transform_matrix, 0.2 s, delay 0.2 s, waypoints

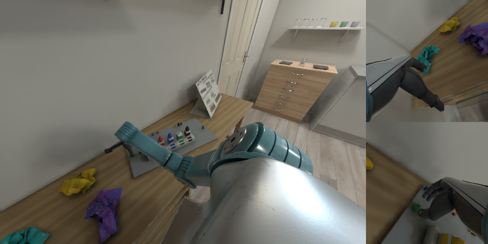R 575 -304 850, 0 0 -100, 89 -46 0, 33, tips 15 23 124, 24 71 126, 7 71 125. L 374 179 914, -6 0 -100, -100 0 6, 96, tips 15 12 123, 21 -106 124, 4 -106 125. Base. Head -60 38. Camera 114 -75 1370, 39 -68 -61, -87 -50 0
right matrix: 0.458 0.889 0.002 0.575 0.889 -0.458 -0.004 -0.304 -0.003 0.004 -1.000 0.850; gripper: 0.033; thumb: 0.015 0.023 0.124; index: 0.024 0.071 0.126; middle: 0.007 0.071 0.125
left matrix: -0.001 -0.998 -0.061 0.374 -1.000 0.001 0.001 0.179 -0.001 0.061 -0.998 0.914; gripper: 0.096; thumb: 0.015 0.012 0.123; index: 0.021 -0.106 0.124; middle: 0.004 -0.106 0.125
base: 0.000 0.000 0.000
head: -1.048 0.662

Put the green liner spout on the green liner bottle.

right matrix: 0.459 0.889 0.001 0.574 0.889 -0.459 -0.004 -0.304 -0.003 0.003 -1.000 0.816; gripper: 0.028; thumb: 0.015 0.026 0.124; index: 0.024 0.065 0.126; middle: 0.007 0.067 0.125
left matrix: 0.000 -0.998 -0.055 0.374 -1.000 0.000 0.003 0.179 -0.003 0.055 -0.998 0.914
base: 0.000 -0.001 0.000
